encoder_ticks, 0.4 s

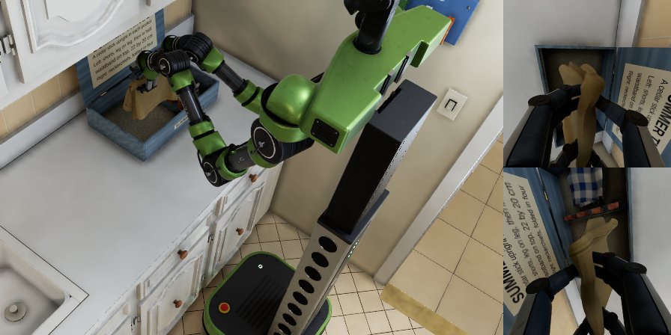R joints -23 27 99 154 69 24, 692 -33 291, 37 -3 -93, -93 7 -37, 5, tips 0 -11 143, 12 11 145, -12 11 145. L joints -16 24 103 -14 -67 -168, 693 84 290, 37 -1 -93, 93 -3 37, 6, tips 0 12 144, 12 -11 145, -12 -12 146. Torso joints 756. Base. Camera -265 1050 1539, 28 -58 -77, -79 -59 15
1784,2354,3173,3805,2834,2315,5,0,-11,143,12,11,145,-12,11,145,1866,2322,3225,1892,1282,140,6,0,12,144,12,-11,145,-12,-12,146,756,0,0,2048

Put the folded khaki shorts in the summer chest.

1803,2410,3050,3800,2732,2330,0,0,-5,140,12,6,143,-12,7,143,1879,2374,3111,1873,1376,162,0,0,3,141,12,-6,143,-12,-6,143,757,0,0,2048
